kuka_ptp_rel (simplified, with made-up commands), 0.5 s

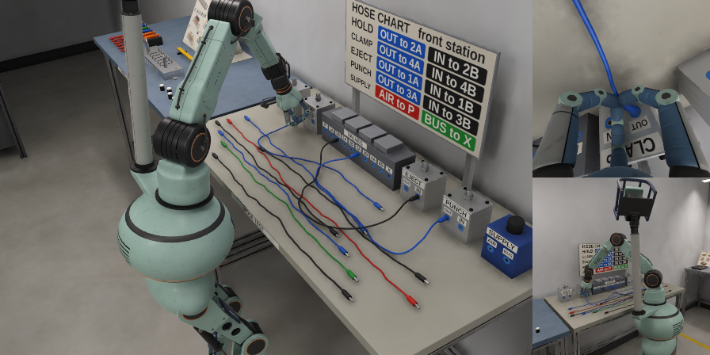R joints -32 35 102 -38 25 37, 502 267 36, 36 -1 -93, 83 46 31, 3, tips 0 -10 131, 11 -2 131, -6 -4 131. Torso joints 291. Base. Camera -403 -1275 1004, 36 75 -56, 88 -48 -7

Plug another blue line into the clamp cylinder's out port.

PTP_REL {A1 -1.37, A2 -2.13, A3 4.42, A4 -4.18, A5 -1.33, A6 5.60}
GRIP(22.9)
SET_base({forward 0.8, left 0.0, turn_left -0.08})
